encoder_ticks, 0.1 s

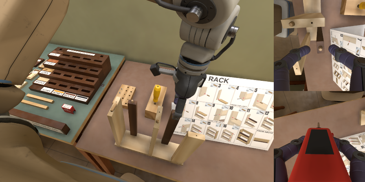R joints 127 39 -104 121 -84 28 80, 329 -263 294, 0 0 -100, 0 100 0, 34, tips 0 -27 145, 0 24 146. L joints 127 1 -105 98 -70 33 24, 340 56 293, 1 0 -100, 97 26 1, 33, tips 0 25 146, 0 -24 147. Torso joints 529. Base. Camera 87 38 617, 57 35 -74, 52 -86 0
3494,2494,861,3428,1097,2369,2960,34,0,-27,145,0,24,146,3492,2060,857,3168,1247,2422,2318,33,0,25,146,0,-24,147,529,0,0,2048

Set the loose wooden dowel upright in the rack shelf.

3494,2493,861,3428,1097,2369,2961,19,0,12,126,0,-28,109,3548,2137,835,3258,1278,2451,2330,33,0,25,146,0,-24,147,529,0,0,2048
